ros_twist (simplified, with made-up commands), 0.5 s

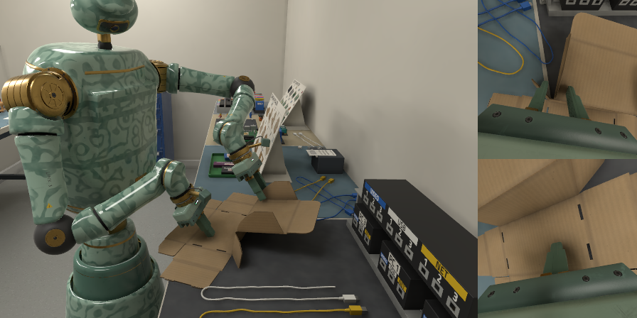R 401 -51 820, 43 24 -87, -1 -96 -27, 0. L 516 95 895, 56 -2 -83, -1 -100 1, 36. Base. Camera 748 -819 1340, -31 89 -34, 94 33 2

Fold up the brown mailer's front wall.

right_twist: {linear: {x: -0.031, y: 0.003, z: 0.059}, angular: {x: -0.08, y: -0.02, z: 0.35}}
right_gripper: {position: 0.000}
left_twist: {linear: {x: -0.082, y: -0.025, z: 0.061}, angular: {x: -0.24, y: 0.23, z: -0.07}}
left_gripper: {position: 0.000}
cmd_vel: {linear: {x: 0.000, y: 0.000}, angular: {z: 0.000}}
